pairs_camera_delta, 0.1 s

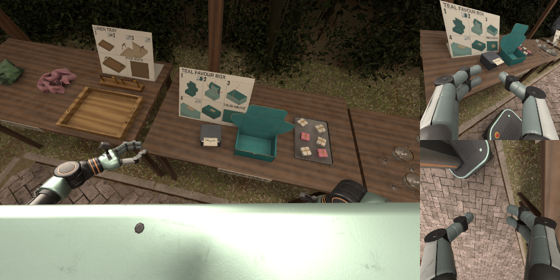R 390 295 645, 3 59 81, 49 -71 51, 58, tips 0 -38 145, 12 37 146, -12 37 146. L -289 37 682, 73 -34 59, 67 51 -54, 30, tips 0 24 146, 12 -23 147, -12 -23 147. Base. Camera 878, 0 -47 -88

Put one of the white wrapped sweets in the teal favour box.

R: position x=-1 y=-1 z=+0 rotation rx=+0.0 ry=+0.0 rz=+0.0 grip=+1 thumb thumb_x=+0 thumb_y=+0 thumb_z=+0 index index_x=+0 index_y=+0 index_z=+0 middle middle_x=+0 middle_y=+0 middle_z=+0 | L: position x=-1 y=+0 z=+1 rotation rx=-0.1 ry=+0.0 rz=+0.0 grip=-1 thumb thumb_x=+0 thumb_y=+0 thumb_z=+0 index index_x=+0 index_y=+0 index_z=+0 middle middle_x=+0 middle_y=+0 middle_z=+0 | base forward=-4 left=-47 turn_left=+7.3
